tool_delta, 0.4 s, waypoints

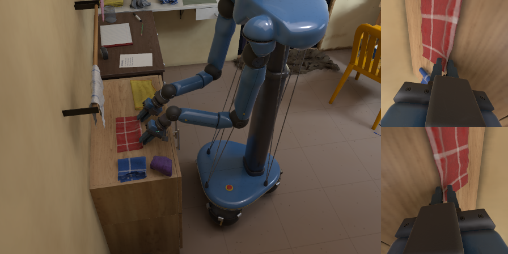R -254 1302 1371, -68 72 -12, -71 -69 -13, 16. L -226 1301 1207, -69 71 -13, 70 70 12, 16. Base. Camera 2124, 1 71 71, 100 -1 0

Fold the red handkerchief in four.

R500500468500500500500 L500501469 B500500500
